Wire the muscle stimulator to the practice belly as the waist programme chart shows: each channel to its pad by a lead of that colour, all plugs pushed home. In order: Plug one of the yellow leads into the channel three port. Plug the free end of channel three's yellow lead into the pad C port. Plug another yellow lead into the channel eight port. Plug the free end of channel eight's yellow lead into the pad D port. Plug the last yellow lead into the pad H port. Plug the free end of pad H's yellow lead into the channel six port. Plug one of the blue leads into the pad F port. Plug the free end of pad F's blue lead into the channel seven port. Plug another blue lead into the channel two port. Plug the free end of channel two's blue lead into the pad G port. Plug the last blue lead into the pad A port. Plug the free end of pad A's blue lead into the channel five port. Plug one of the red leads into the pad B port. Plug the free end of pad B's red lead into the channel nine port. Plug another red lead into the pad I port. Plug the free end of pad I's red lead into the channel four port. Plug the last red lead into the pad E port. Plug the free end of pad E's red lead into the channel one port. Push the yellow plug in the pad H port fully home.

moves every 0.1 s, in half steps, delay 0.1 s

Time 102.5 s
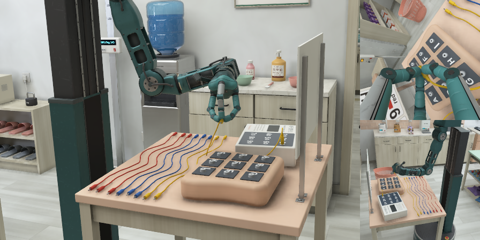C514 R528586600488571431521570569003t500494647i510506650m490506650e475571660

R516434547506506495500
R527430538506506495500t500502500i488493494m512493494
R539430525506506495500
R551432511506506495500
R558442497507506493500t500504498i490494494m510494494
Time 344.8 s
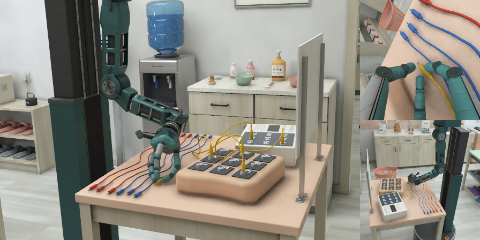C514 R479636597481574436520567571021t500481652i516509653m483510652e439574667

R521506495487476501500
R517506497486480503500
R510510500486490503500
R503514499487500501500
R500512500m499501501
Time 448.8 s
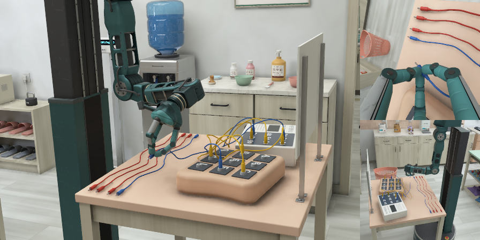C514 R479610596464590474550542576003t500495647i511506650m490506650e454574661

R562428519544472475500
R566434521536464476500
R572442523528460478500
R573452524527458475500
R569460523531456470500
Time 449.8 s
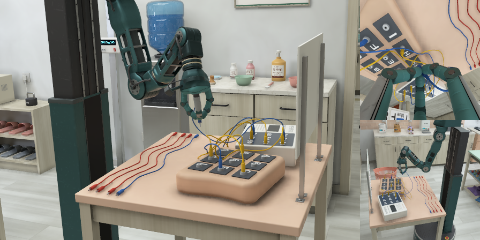C514 R516592609513594531492470595003t500495647i511506650m490506650e468570645

R577536519549486514500
R565540516548490521500
R549542510541492521500
R525548505524496514500
R507550505
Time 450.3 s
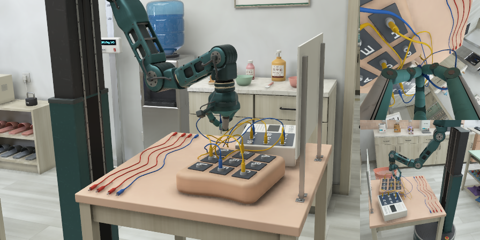C514 R530602614495577564492436576003t500495647i511506650m490506650e483561633

R498548503
R497542501
R498528499
hold
Rt500502499i488493494m512493493
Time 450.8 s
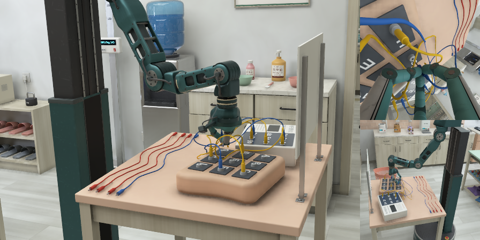C514 R530611614495577564492436576003t500495647i511506650m490506650e482562634

hold
hold
Rt500502499i488493493
hold
R500498500
hold
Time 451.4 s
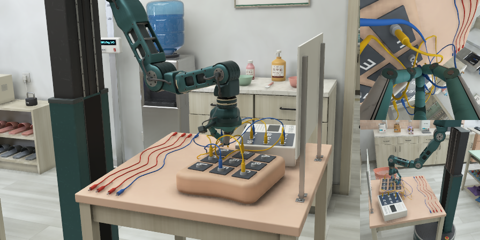C514 R530611614495577564492436577002t500495647i510506650m490506650e482563635

hold
hold
hold
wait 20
R500504500502504501500
R500508500503506502500
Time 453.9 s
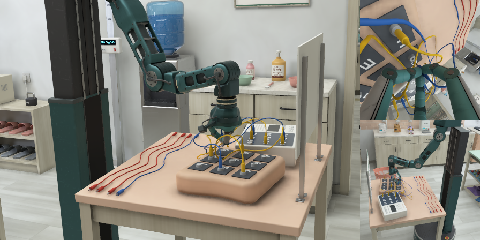C514 R530611614496577564493436576002t500495647i510506650m490506650e482562634

R500510500
R500510500
R500510500
R500508500
R500506500
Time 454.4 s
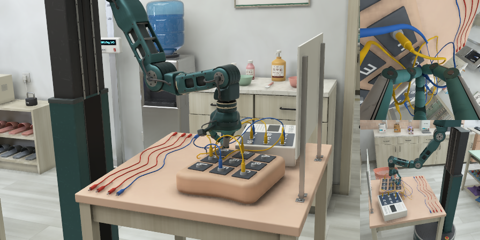C514 R530613614496576565494435576002t500495647i510506650m490506650e482562634

R499506502
hold
hold
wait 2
R501504498t500503499i487492492m514492492
R499506497t500504498i486492491m515491491
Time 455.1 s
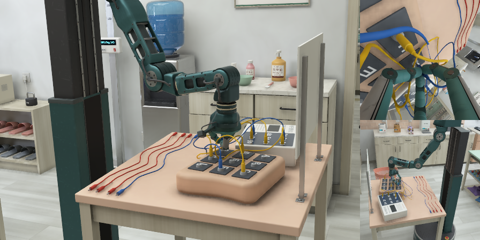C514 R530614614496576565494435576002t500495647i510506650m490506650e482562634

R500508500i485491491
R499510502t500504498
hold
R499508502
hold
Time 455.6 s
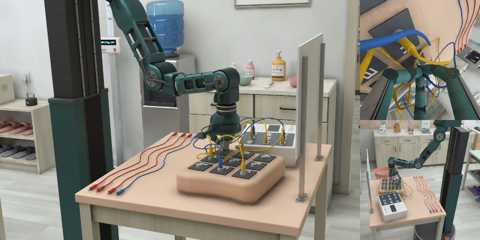C514 R530615614496576565494435576001t500497647i510506650m490506650e482562634

hold
R499502502
Rt500499500i490494494m511494494
Rt500492503i498499499m502499499
Rt500486505i504503502m495503502
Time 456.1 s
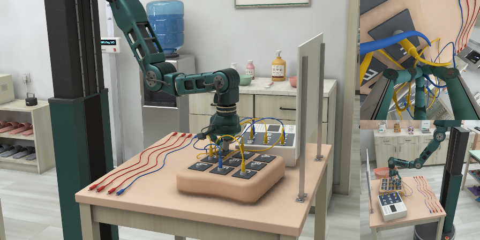C514 R530616614496576565494435576003t500495648i511506650m490506650e482563634

Ri505503502m495503502
Rt500492503i505503502m495503502
R501500503t500494501i505503501m495503501
R500492507t500493501
R500484514502500501500t500493501
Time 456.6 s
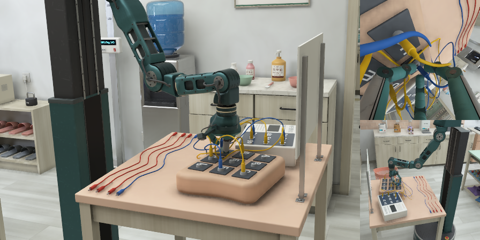C514 R530616615496576565494435576021t500482652i517510652m483510653e482563635

R500480517t500495501
R499482516t500501500i497499500m503498500
R498488510t500505500i496497500m504497500
R499496504t500503500
Rt500501499i495497500m505497500
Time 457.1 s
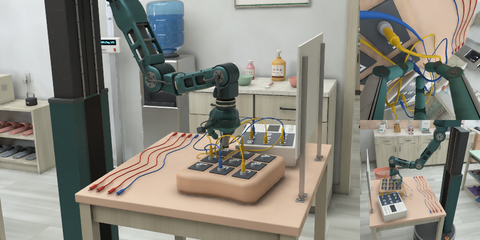C514 R529612618496576565495435576022t500477653i515509653m485509653e481564636

Ri495497500m505497500
Rm505497500
Ri495497500m505497500
Rt500501500i495497500m505497500
Ri495497500m505497500
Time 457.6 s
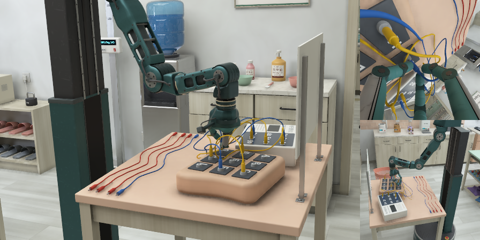C514 R529612618496576565495435575013t500476653i509505653m491505653e481564636

Ri495497500m505497500
Ri498499499m506497499
Rt500507498i492495495m508495495
Rt500514494i485491489m515491489
Rt500519492i479488485m520488484
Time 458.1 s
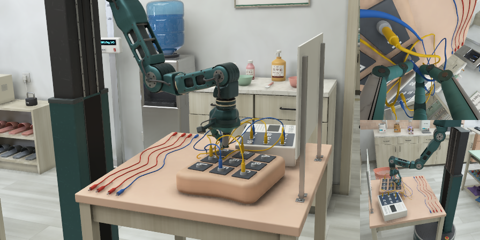C514 R529612618496576565495435575007t500476653i506503653m495503653e481564636

hold
Rm519489486
hold
hold
R499502504
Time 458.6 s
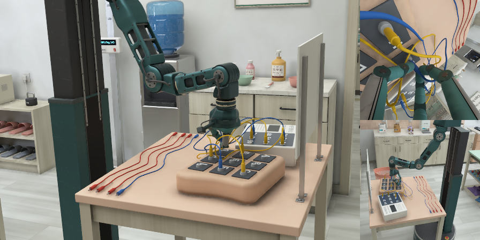C514 R530612618496576565495435576005t500478652i505503652m496502653e481564636

R500504507
R500508507
R497514508
R499520509
R499524509
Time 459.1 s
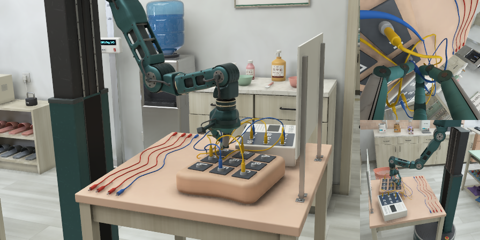C514 R530613618496576565494435576005t500479652i505503652m496503653e481564637

R498526510
R498522510
R499522509
R498520506
R498514506
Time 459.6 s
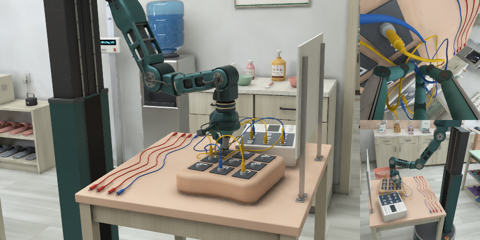C514 R530614618497576565494435576005t500479652i505503652m496503653e481564636

R498506506
hold
R497506508
hold
hold
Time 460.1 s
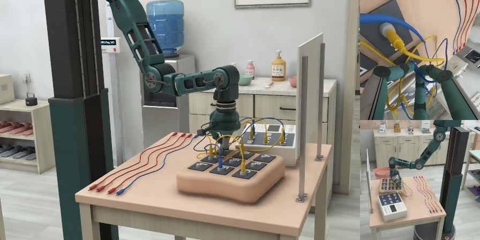C514 R530614618496576565495435576005t500479652i505503652m496503653e481564637

Ri481489486m519489486
Rt500513495i488493490m512493490
Rt500507498i501500497m499501497
Rt500503500i510506500m489506500
Ri512507501m488507501
Ri511506501m488507501
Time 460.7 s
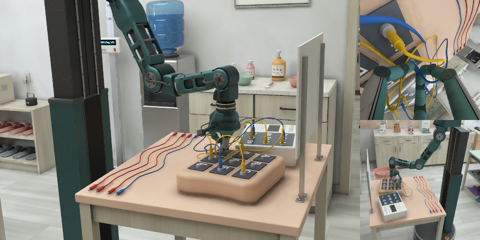C514 R530614618496576565495435576015t500480652i512507652m488507652e481564637

R498500506i505503501m494503501
R499482494t500502500m499501500
R499464480500502500500t500503500i499500500
R496454471490504498500
R483452469479506495500t500501500
